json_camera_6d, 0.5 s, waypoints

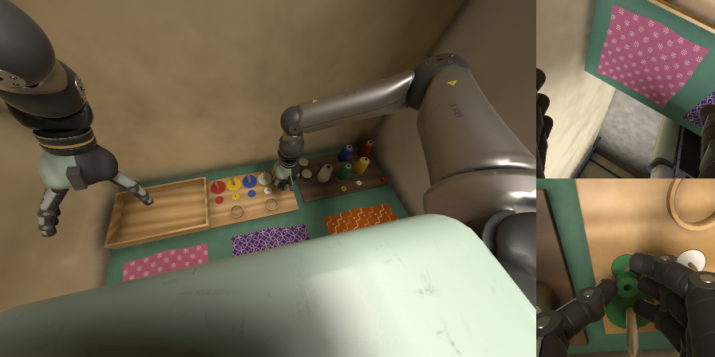R 67 17 727, -1 50 87, -98 18 -11, 16, tips 0 -16 144, 23 12 145, 0 18 146, -23 13 145. L -336 61 365, -22 76 60, 82 -18 54, 126, tips 0 76 145, 23 -74 147, 0 -74 147, -23 -74 147. Base. Head -12 60. Camera 1495, 0 -50 -87
{"right": {"position": [0.067, 0.017, 0.727], "rotation": [0.212, 0.849, -0.484, -0.977, 0.181, -0.110], "gripper": 0.016, "thumb": [0.000, -0.016, 0.144], "index": [0.023, 0.012, 0.145], "middle": [0.000, 0.018, 0.146], "ring": [-0.023, 0.013, 0.145]}, "left": {"position": [-0.336, 0.061, 0.365], "rotation": [-0.523, -0.617, 0.588, 0.823, -0.184, 0.538], "gripper": 0.126, "thumb": [0.000, 0.076, 0.145], "index": [0.023, -0.074, 0.147], "middle": [0.000, -0.074, 0.147], "ring": [-0.023, -0.074, 0.147]}, "base": [0.000, 0.000, 0.000], "head": [-0.209, 1.046]}

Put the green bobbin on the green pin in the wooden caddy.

{"right": {"position": [0.066, 0.018, 0.731], "rotation": [0.210, 0.847, -0.489, -0.978, 0.176, -0.115], "gripper": 0.001, "thumb": [0.000, -0.012, 0.142], "index": [0.023, 0.013, 0.145], "middle": [0.000, 0.011, 0.144], "ring": [-0.023, 0.013, 0.145]}, "left": {"position": [-0.336, 0.062, 0.365], "rotation": [-0.523, -0.617, 0.588, 0.823, -0.184, 0.538], "gripper": 0.126, "thumb": [0.000, 0.076, 0.145], "index": [0.023, -0.074, 0.147], "middle": [0.000, -0.074, 0.147], "ring": [-0.023, -0.074, 0.147]}, "base": [0.000, 0.000, 0.000], "head": [-0.208, 1.045]}
